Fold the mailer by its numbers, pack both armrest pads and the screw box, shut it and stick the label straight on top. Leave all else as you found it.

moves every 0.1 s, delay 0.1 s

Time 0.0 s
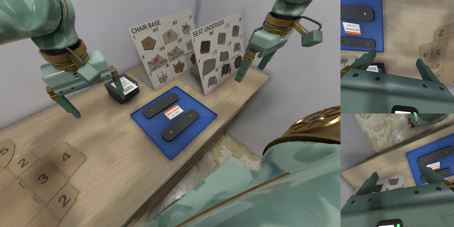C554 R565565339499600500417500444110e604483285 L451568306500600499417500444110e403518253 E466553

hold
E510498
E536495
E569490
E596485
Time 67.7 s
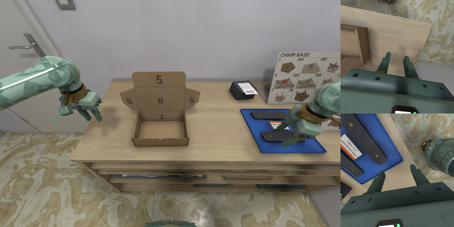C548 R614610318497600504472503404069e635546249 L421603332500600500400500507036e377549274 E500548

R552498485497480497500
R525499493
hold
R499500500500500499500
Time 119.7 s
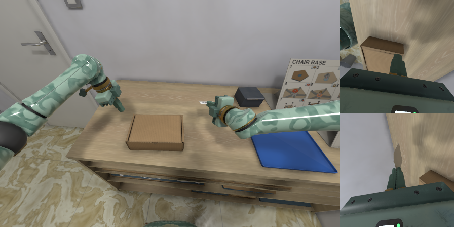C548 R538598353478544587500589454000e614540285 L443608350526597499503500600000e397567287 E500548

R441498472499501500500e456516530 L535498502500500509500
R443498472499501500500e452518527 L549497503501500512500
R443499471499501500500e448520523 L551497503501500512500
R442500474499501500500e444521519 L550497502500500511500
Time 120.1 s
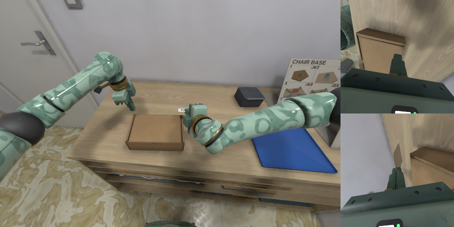C548 R513598341479546586499588452000e595547297 L458607351513599500503500600000e406565293 E500548

R443503481e444521514 L548498501500500510500
R446507488e446520509 L545502498501500507500
R450509494e450516504 L541505496501500503500
R465506497 L526505495
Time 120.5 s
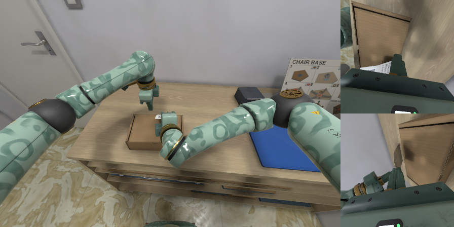C548 R489600334480547586499588452000e571556304 L478608351500600500503500600000e425561301 E500548

R485502498 L511502497
R498500499
L501500500500500500500
hold
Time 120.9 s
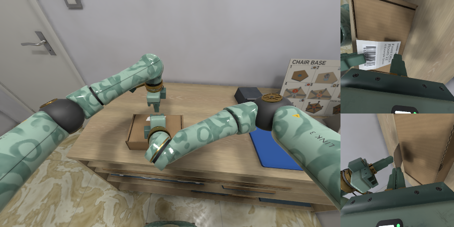C548 R483601333480547586499588452000e562559304 L483609351500600500503500600000e430562302 E500548

hold
R499503497499500500500 L500499499
R498507494
R498512492500501500500
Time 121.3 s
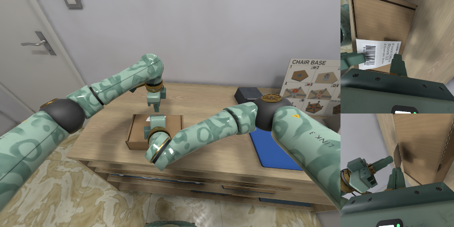C548 R483602332480548586499587451000e562559304 L483609351500600500503500600000e430561302 E500548

R499515492 L500501499
R499517491 L500511496
R500518490 L500521494
R500517491e496509497 L500525493
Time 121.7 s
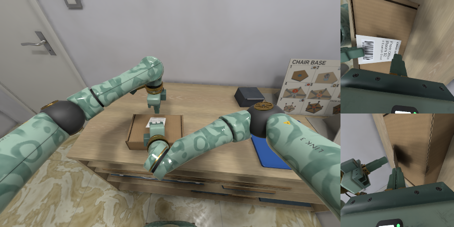C548 R482609329480547586498587451000e560564302 L483612350500600500503500600000e430563302 E500548

R500515493 L500523494
R499508496 L500519496
L500514498
L500507499
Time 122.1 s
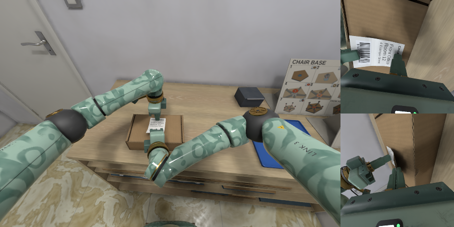C548 R482614327480547586498587452000e559568301 L483622348500600500503500600000e430568299 E500548

hold
hold
R501499499500500500510
hold
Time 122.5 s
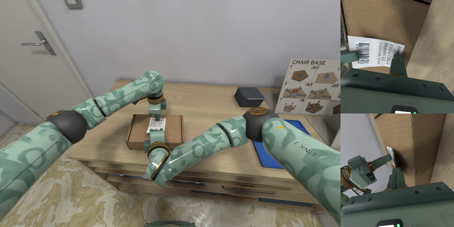C548 R482614327480547586498587452000e559568301 L483622348500600500503500600000e430569299 E500548

hold
hold
hold
hold
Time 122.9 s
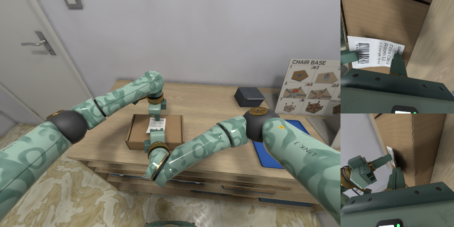C548 R482614327480547586498588452007e559568301 L483622348500600500503500600000e430569299 E500548

hold
hold
R499500495500497499500
R498498485500492498500
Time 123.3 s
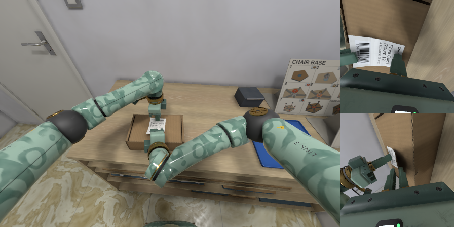C548 R482614327480547586499588452010e559568301 L483622348500600500503500600000e430569299 E500548

R498498478501484497500
R498501475501474495500e514471509
R498507475501470494490e514463511
R500513478501471494500e513470507
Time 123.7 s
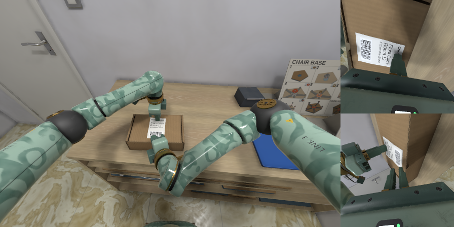C548 R482614317459548578517588455010e563562303 L483622348500600500503500600000e430569299 E500548

R501522485500478496500e515495500
R501530495500489498500e515520493
R501529503e510527492
R500517508e505513496
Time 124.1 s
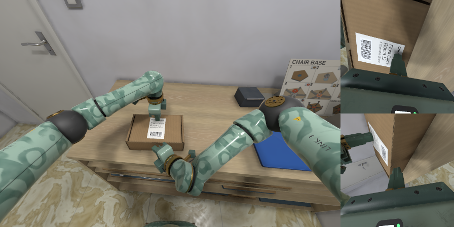C548 R482625312444550566532587462000e568559303 L483622348500600500503500600000e430569299 E500548

R500507508
R501502505
hold
hold
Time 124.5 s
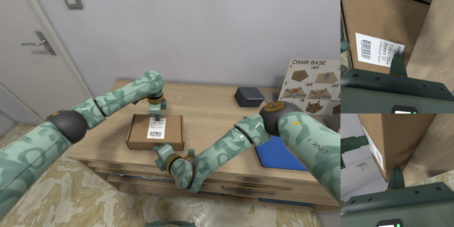C548 R482628315443550566532587462000e569563302 L483622348500600500503500600000e430569299 E500548

hold
L499503496
L499504490
L499504483
L499504480
